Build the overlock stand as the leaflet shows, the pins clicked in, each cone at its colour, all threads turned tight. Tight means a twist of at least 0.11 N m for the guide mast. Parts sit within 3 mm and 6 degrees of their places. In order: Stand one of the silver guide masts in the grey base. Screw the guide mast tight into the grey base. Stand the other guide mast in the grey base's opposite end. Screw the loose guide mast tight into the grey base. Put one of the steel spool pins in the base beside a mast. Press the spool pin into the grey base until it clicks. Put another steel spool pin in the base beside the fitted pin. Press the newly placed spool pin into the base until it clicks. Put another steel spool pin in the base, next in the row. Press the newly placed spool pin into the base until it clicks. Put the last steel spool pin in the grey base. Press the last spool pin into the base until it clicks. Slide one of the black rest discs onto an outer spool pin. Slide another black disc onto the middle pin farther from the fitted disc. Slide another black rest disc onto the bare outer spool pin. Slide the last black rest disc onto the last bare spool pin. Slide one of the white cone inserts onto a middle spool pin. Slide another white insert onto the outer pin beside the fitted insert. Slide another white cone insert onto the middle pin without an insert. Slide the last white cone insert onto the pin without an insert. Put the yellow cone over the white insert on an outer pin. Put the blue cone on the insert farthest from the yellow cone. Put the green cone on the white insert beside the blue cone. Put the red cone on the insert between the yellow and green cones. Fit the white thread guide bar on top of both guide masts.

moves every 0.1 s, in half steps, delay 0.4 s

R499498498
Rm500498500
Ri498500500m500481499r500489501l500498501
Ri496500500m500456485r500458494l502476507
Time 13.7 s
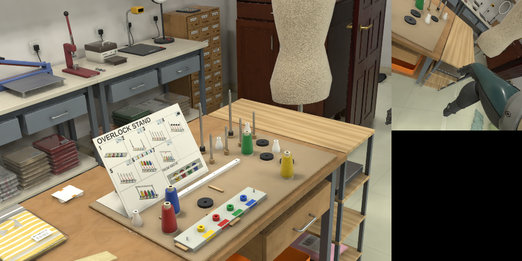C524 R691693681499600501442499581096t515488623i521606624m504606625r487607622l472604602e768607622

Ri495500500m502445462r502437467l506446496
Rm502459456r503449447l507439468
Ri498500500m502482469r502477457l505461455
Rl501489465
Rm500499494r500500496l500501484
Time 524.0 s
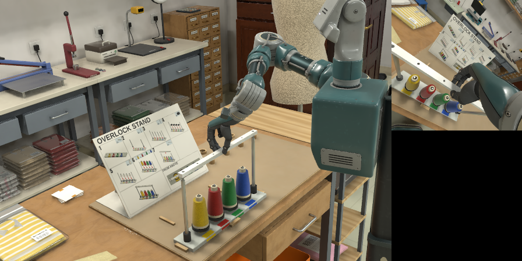C524 R511665592498600500422499563012t515532624i524560625m505559625r490543556l478541551e557603654

R503508497
R503508497
R501508496
R501510496
R503510497
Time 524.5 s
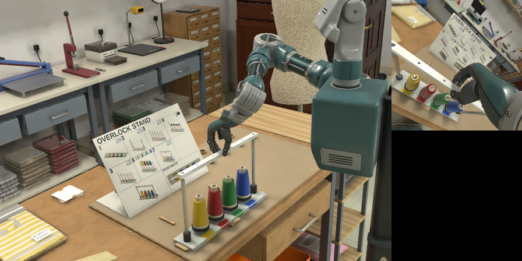C524 R511667592498600500422499563012t515532624i524560625m505559625r490543556l478541551e557604654

R503506497
R501498496
hold
hold
hold
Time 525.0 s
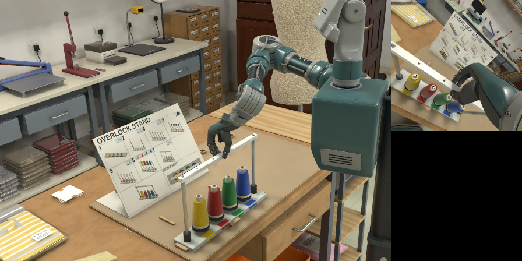C524 R511669592498600500423498563012t515532624i524560625m505559625r490543556l478541551e556605654

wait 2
R503500497t500513496i499494498m500492497
Rt500503499i500499499m500498499
Rt500499500i500501500m500501500
Rt500499500i500501500m500501500
Rt500498500i500502500m500502500
Rt500497500i500502500m500502500
R500500498t500494500i500507500m500508500r500499502l500499502
Rr500497503l501497503
Rr500499505l500498505
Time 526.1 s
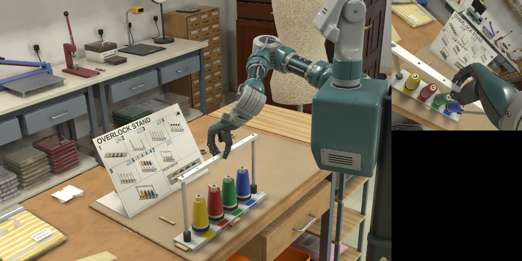C524 R511669592498600500422499563016t515530624i524562625m505561625r490543556l478541551e556605654

Rm501501500r500499503l500499503
Rm501500500r500500502l500500502
Rr500500502l501500502
R501494496r500500502
R501478496r500500502
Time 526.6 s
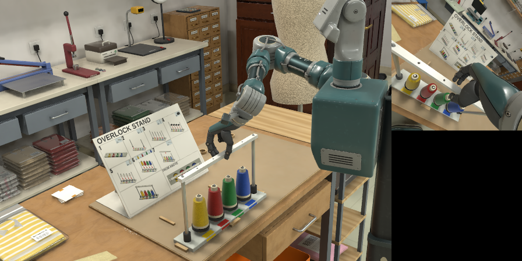C524 R511669592498600500422499563030t515524624i524569625m506569625r490541560l478539555e556605654

R502462499t500496500i500504500m500504500r500500502l500500502
R510456502t500490500i500510500m500510500r500500502
R520452509r500500502
R536446521r500500502
R548444530
R560456535r500499501e565474536
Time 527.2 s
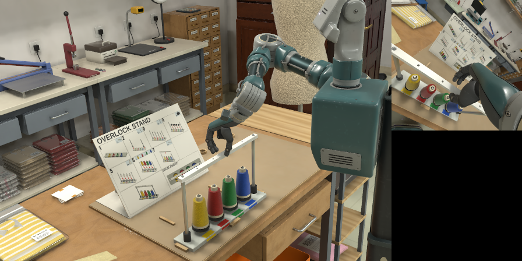C524 R511665593498600500422499563031t515523624i524570625m506570625r490541563l479539558e557603654

R562470531
R554486523
R538498513
R518502502
R505500497
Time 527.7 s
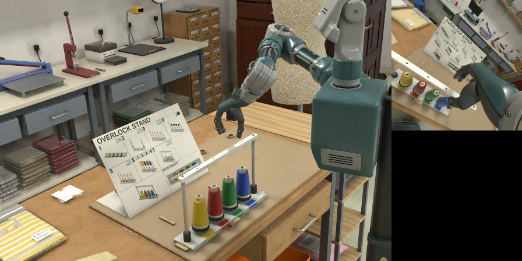C524 R521652599498600500422498563050t515514624i524579625m507579625r490541566l478539559e569597661

R501500496
hold
hold
hold
hold
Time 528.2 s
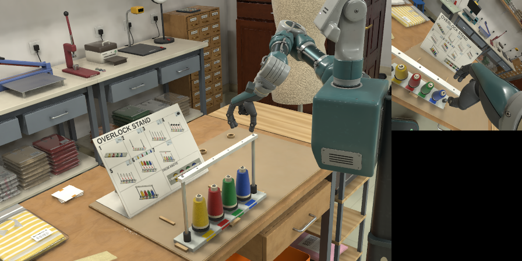C524 R530651603498600500422498563050t515514624i524579625m507579625r490540566l478539559e577596665

hold
hold
hold
hold
hold
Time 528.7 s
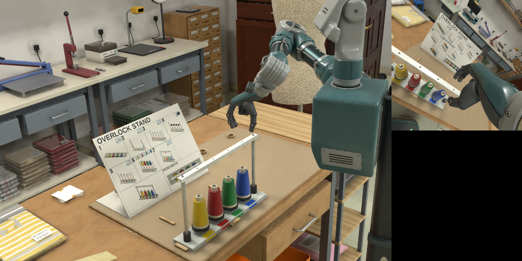C524 R530651603498600500422498563050t515514624i524579625m507579625r490540566l478539559e577596665

hold
hold
hold
hold
hold
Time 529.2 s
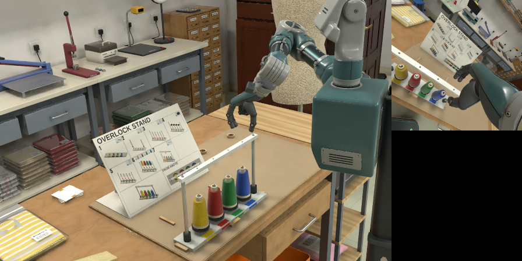C524 R530651603498600500422498563050t515514624i524579625m507579625r490540566l478539559e577596665

done
